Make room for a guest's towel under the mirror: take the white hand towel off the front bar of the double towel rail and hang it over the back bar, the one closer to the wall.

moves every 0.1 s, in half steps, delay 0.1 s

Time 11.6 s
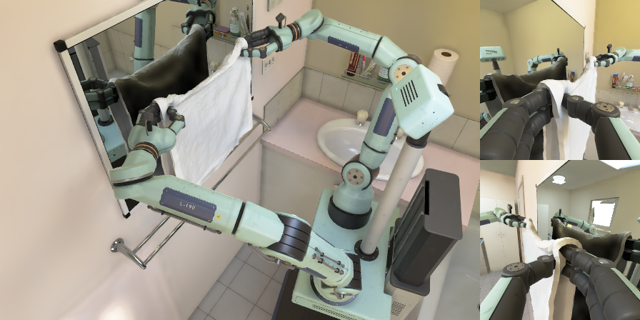C545 R504654532412511454454500589000t500491677i515507678m485508679e638665515 L450654450509511599600500491000t500510677i515491679m485493678e525676364

L500494500
hold
R500500500
hold
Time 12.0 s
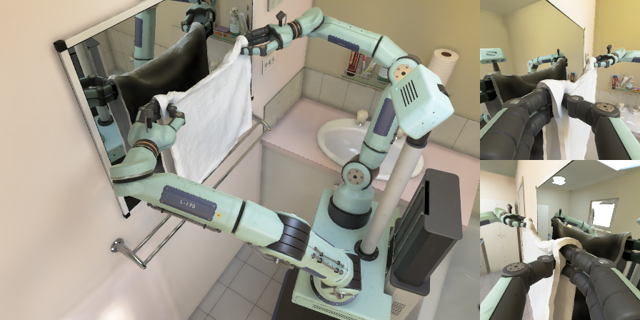C545 R504653533412510454454500589000t500491677i515507678m485508679e637665516 L450653450509511599600500491000t500510677i515491679m485493678e525677364

hold
hold
hold
hold
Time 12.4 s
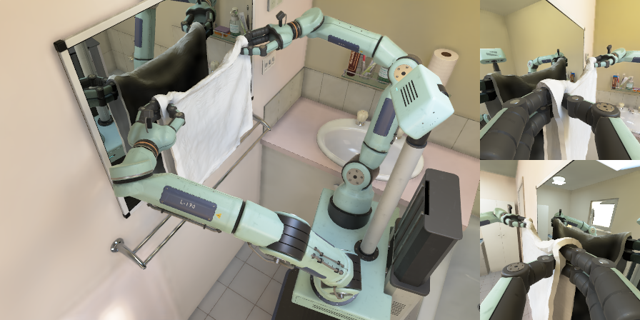C545 R504653532412510454454500589000t500491677i515507678m485508679e637665516 L450653450509511599600500491000t500510677i515491679m485493678e525677364

hold
R498500502 L500500500
R496500503 L496500503
R491500507 L491500505
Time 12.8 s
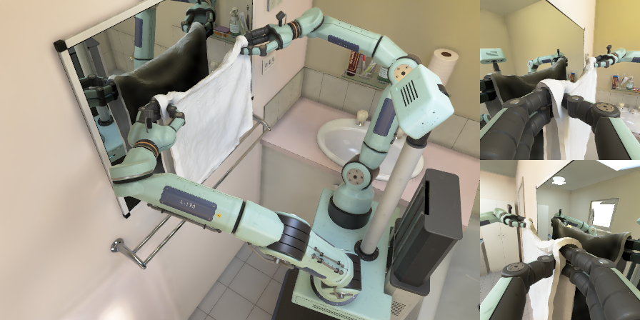C545 R504653533412510454454500589000t500491677i515507678m485508679e637665516 L450653450509511599600500491000t500510677i515491679m485493678e525677364

R483500510 L483500510
R474500518 L474502516
R469504522 L467504521
R465514523 L465512523
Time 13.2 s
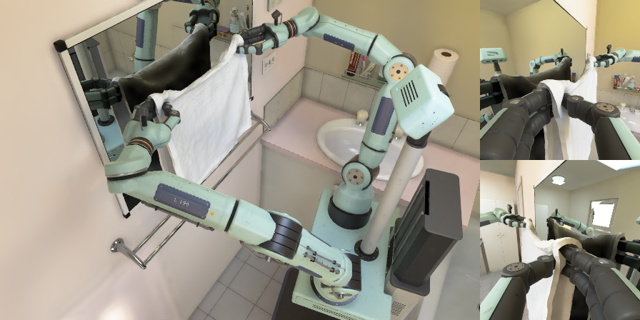C545 R500653535412510454453500588000t500491677i515507678m485508679e634665518 L446653453510511599600500490000t500510677i515491679m485493678e521679367

R467522523 L467522523
R474528518 L472528518
R482530515 L480530513
R489532508 L489532508
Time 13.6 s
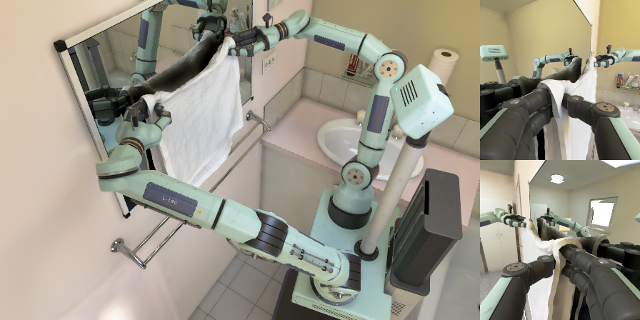C545 R493658540412510454453500588000t500491677i515507678m485508679e628665523 L439658458510511599600500490000t500510677i515491679m485493678e514683371

R494534503 L496534503
R502536500 L502536498
R508540497 L507538493
R513542492 L513542492
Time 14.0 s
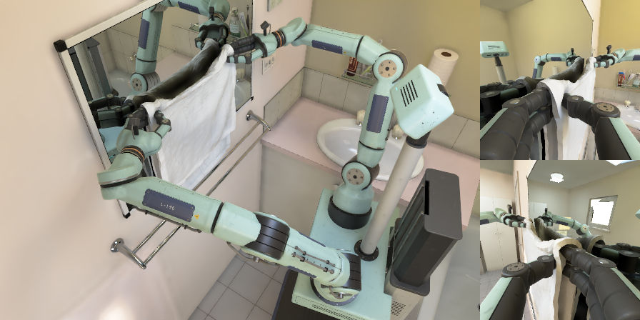C545 R492666540412510454454500589000t500491677i515507678m485508679e627666523 L438666458509510599600500491000t500510677i515491679m485493678e514683369

R519542489 L517544490
R520542487 L520544487
R520544485500500498500 L520544485
R518546487 L516544488
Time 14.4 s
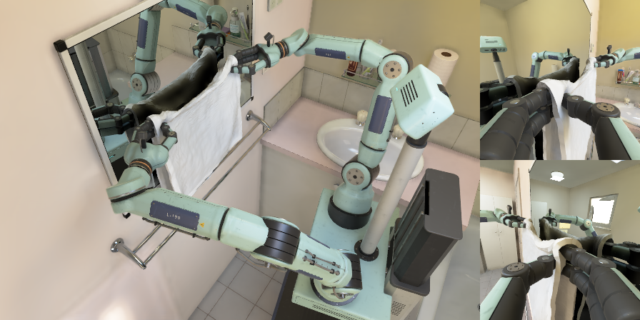C545 R496675538412510454454500589000t500491677i515507678m485508679e631665521 L442675456509510599600500491000t500510677i515491679m485493678e520680364

R515544492 L513544490
R509544495 L509542495
R504542497 L504544497
R502546500 L502546498
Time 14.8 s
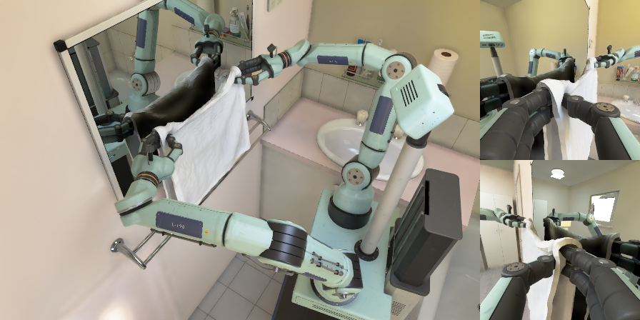C545 R499685536412510454454500589000t500491677i515507678m485508679e633665520 L445685454509510599600500491000t500510677i515491679m485493678e523679361

R500552500 L500552498
R500560500 L500560500
R500568500 L500570500
R500574500 L500574500
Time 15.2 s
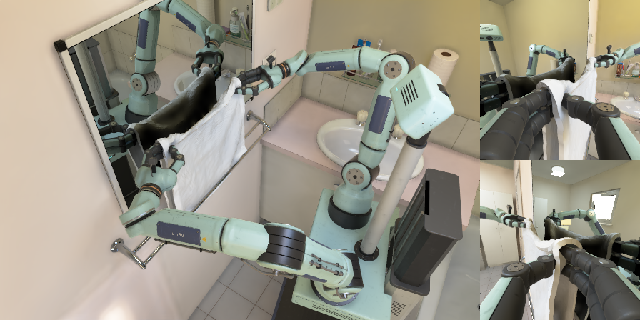C545 R499697536412510454454500589000t500491677i515507678m485508679e632665521 L445697454509510599600500491000t500510677i515491679m485493678e523679359

R500576500 L500574500
R500574500 L500572500
R500566500 L500568500
R500554500 L500554498
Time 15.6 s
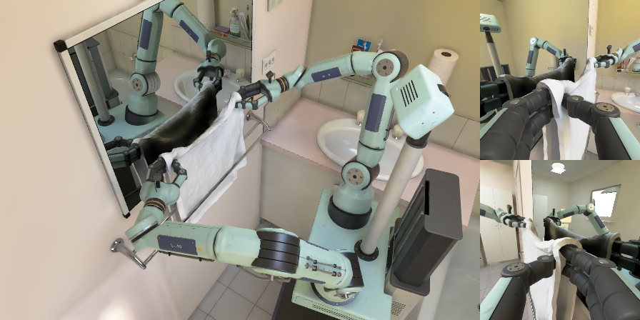C545 R499713536412510454454500589000t500491677i515507678m485508679e628666525 L445713454509510599600500491000t500510677i515491679m485493678e520682358

R502540500 L500540498
R502522500 L500520500
L502506500
hold
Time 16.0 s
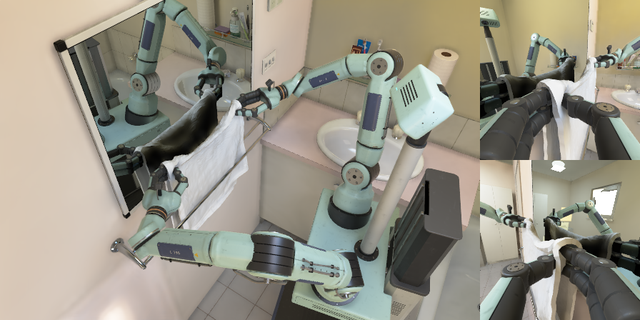C545 R499720536412510454454500589000t500491677i515507678m485508679e624667528 L444720454509510599600500491000t500510677i515491679m485493678e517684357

hold
hold
hold
hold
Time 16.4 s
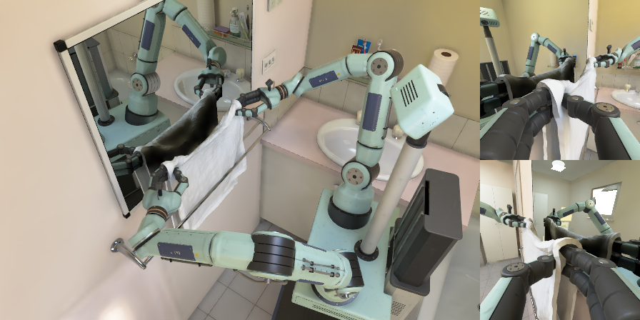C545 R499720536412510454454500589000t500491677i515507678m485508679e624667528 L445720454509511599600500491000t500510677i515491679m485493678e518684357

hold
hold
hold
R500504502502500498500 L500504500498500500500
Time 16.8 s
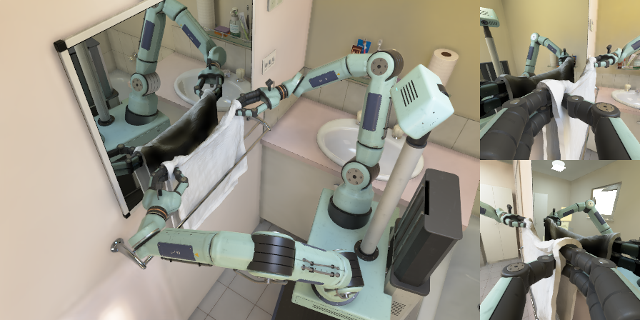C545 R499720536412510454454500589000t500491677i515507678m485508679e624667528 L445720454509511599600500491000t500510677i515491679m485493678e518684357

R500510502503500494500 L500510500494500501500
R498524500506500487500 L498524502484500502500
R498540498511500478500 L499538504474500504500
R496554499514500472500 L499554504468500504500
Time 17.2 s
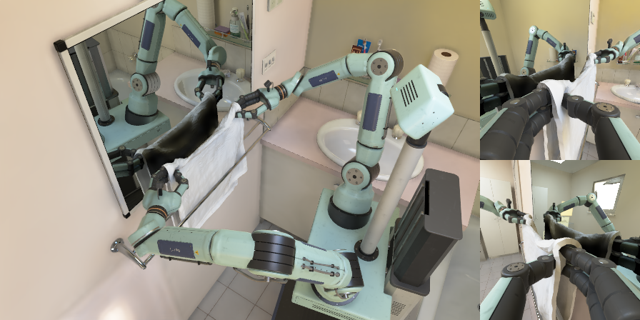C545 R498724536413518454454500589000t500491677i515507678m485508679e624667528 L444724454509519598600500490000t500510677i515491679m485493678e518684358

R496564499518500469500 L499564504466500503500
R496570499518500467500 L499570504464500503500
R494570501518500467500 L499570504462500503500
R494570501518500467500 L499568506462500503500
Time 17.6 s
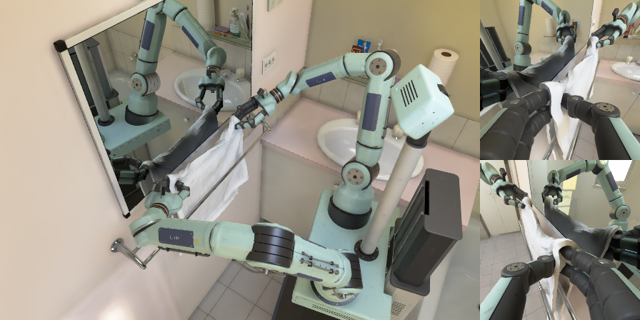C545 R497739536420543458453500588000t500491677i515507678m485507679e623667528 L444739455509542590600500490000t500510677i515491679m485493678e517683362

R496570499518502467500 L499568506462500505500
R494570499518502467500 L499570506462500505500
R494568497518500467500 L499568506464500503500
R494560499516500470500 L499560506466498503500
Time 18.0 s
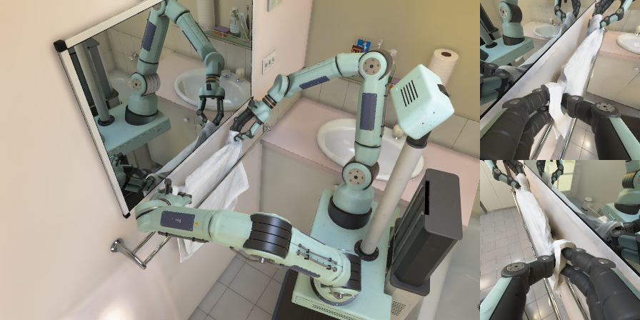C545 R496755536433565465454500589000t500491677i515507678m485507679e617668531 L444755456508565576600500490000t500510677i515491679m485493678e516682368

R496548501515500474500 L499550504470498504500
R498530500510500483500 L500530502478500503500
R500514500507502489500 L500514500488500502500
L500504498494500501500
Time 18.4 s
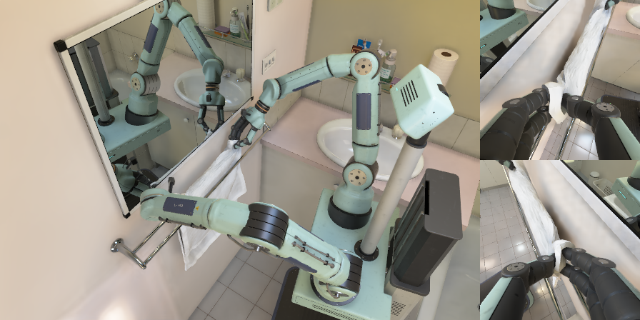C545 R496764536444578471453500589000t500491677i515507678m485507679e610669533 L443764457506578562600500491000t500510677i515491679m485493678e515682375

R502500500
hold
hold
hold
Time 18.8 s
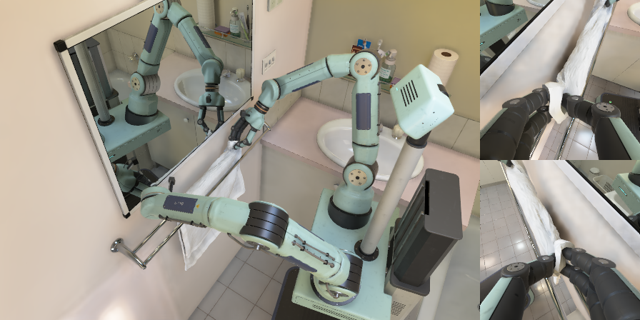C545 R496765536445579472454500589000t500491677i515507678m485507679e609669533 L444764457506579561600500491000t500510677i515491679m485493678e515682376

R504498497501498496500 L502498498496500501500i500524488
R504498497505498491500t500519489i500488493m500487493 L504498497490500501500t500482490i500513493m500511493
R504498497507500489500t500489499i500516500m500515500 L504498497488500502500t500511499i500486500m500484500
R506498497507500489500t500470500i500536500m500537500 L504498497488500502500t500535500i500467500m500464500
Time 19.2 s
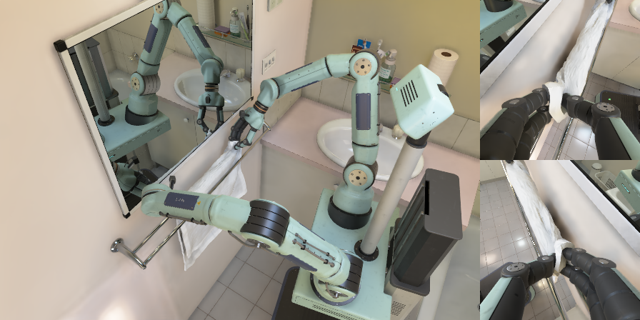C545 R496765536448581473453500589000t500491677i515508678m485508678e609669532 L444764457506581558600500491000t500510676i515490678m485493678e515681376

R508498499505500489500t500461501i500542500m500536501 L503498494488500502500t500537501i500459500m500457500
R508498503505500489500t500466500i500537498m500528500 L501498492488500502500t500532500i500464498m500464499
R514500510507500489500t500482499i500517499m500515499 L496498484488500502500t500515500i500474497m500483499
R519500518505500489500t500493499i500504499 L491500477488500502500t500506500i500494500m500496500
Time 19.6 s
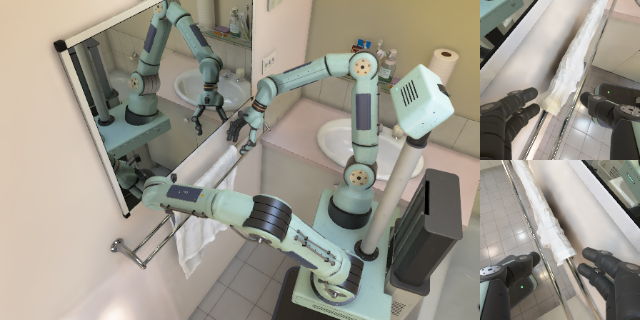C545 R498764536455586476454500589075t500451677i515551678m485545679e608668532 L444764455504586551600500491078t500549677i515449678m485450678e516680379

R522498525503500494500t500499500 L488500469i500503501
R526498531i500497500 L483498464i500507501
R529494532 L480494460m500501500
R529488532 L483490462
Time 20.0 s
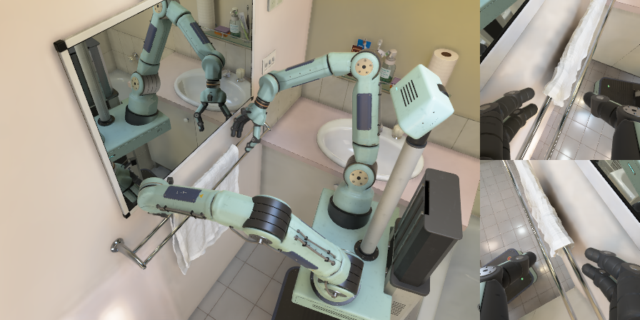C545 R503764542458588478454500589081t500448677i515551678m485550678e610668531 L441764448504588547600501491081t500552677i515448678m485449678e516680378

R532478524 L491478463
R536466513 L503466461
R544452496 L521452461
R548442483 L535442461
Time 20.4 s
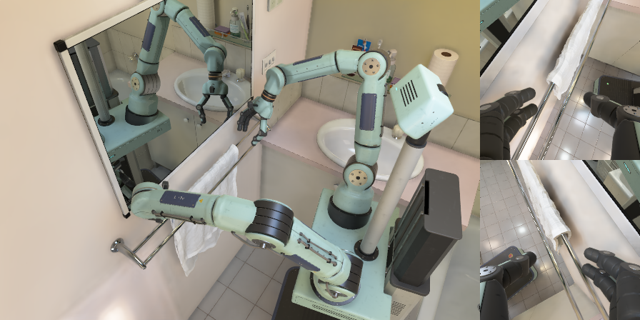C545 R510758546458588478454500589080t500448677i515550678m485550678e616667530 L440759439504588547600501491081t500552677i515449678m485449678e518679375

R552438471 L547436463
R552436467 L552436465
R550440467 L550440467498502498500
R544448470 L545448472
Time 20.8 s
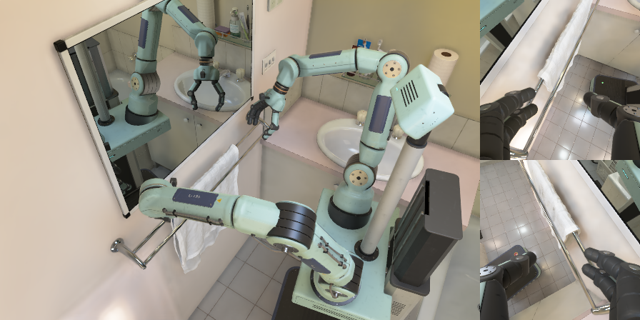C545 R521745540458588479454499589080t500448677i515550678m485550678e630666523 L450745432503588547600501491081t500552677i515449678m485449678e529673369

R533460477 L535462479
R524472485 L524472485
R513484490 L513484490
R505494495 L506494497
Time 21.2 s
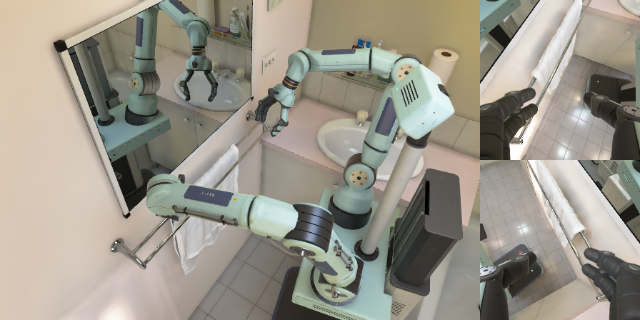C545 R528737536458588479454499589080t500448677i515550678m485550678e639666518 L457737427504588547600500491081t500552677i515449678m485449678e537670365

L502498500
hold
hold
hold
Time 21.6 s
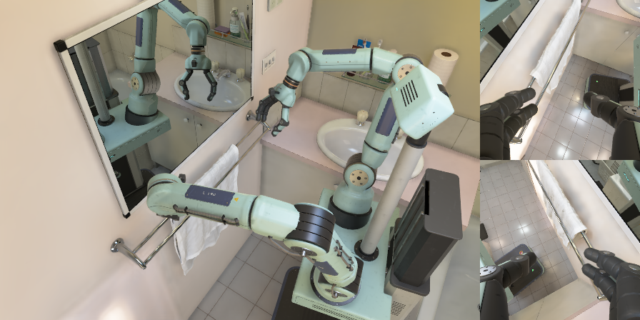C545 R529737535458588478454500589080t500448677i515550678m485550678e640666518 L457737427504588547600500490081t500552677i515449678m485449678e538670365

hold
hold
hold
hold
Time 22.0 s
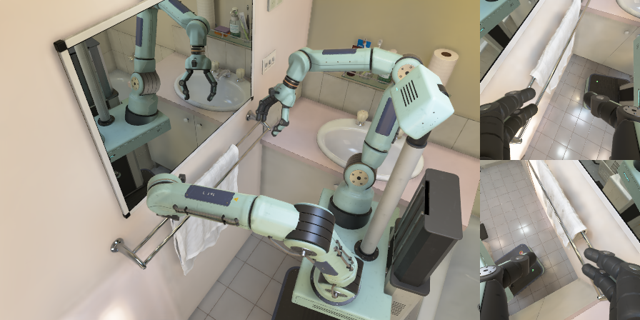C545 R529737535458588478454500589080t500448677i515550678m485550678e640666518 L457737427505588547600500490081t500552677i515449678m485449678e538670365

hold
hold
hold
hold
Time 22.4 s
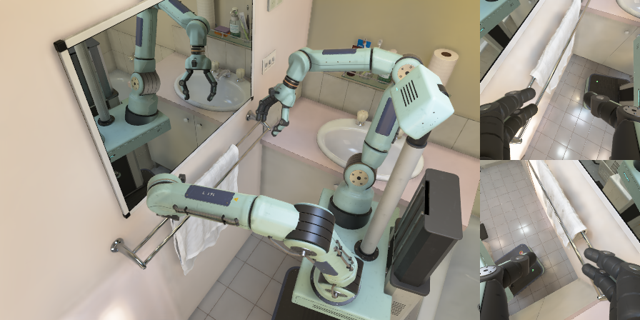C545 R529737535458588478454500589080t500448677i515550678m485550678e640666518 L457737427505588547600500490081t500552677i515449678m485449678e538670365

hold
hold
hold
hold
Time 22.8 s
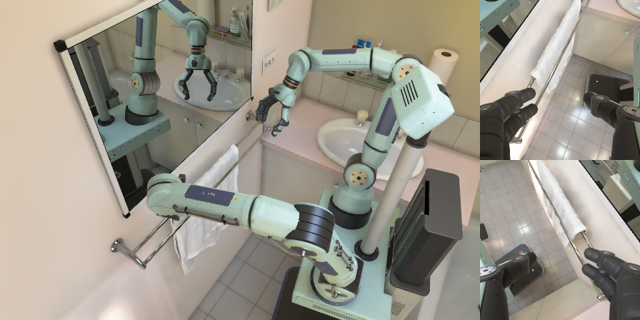C545 R529737535458588478454500589080t500448677i515550678m485550678e640666518 L457737427505588547600500490081t500552677i515449678m485449678e538670365

done
